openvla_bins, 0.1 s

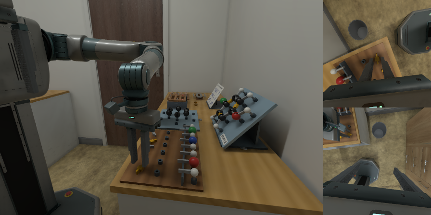R -299 -24 264, 2 96 29, -42 27 -87, 128. L -68 165 489, 1 96 29, -91 -11 40, 29. Base. Camera 337, -2 -96 -29

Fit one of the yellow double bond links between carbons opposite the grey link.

128 128 128 128 128 128 255 128 131 129 127 130 127 58 128 128 128
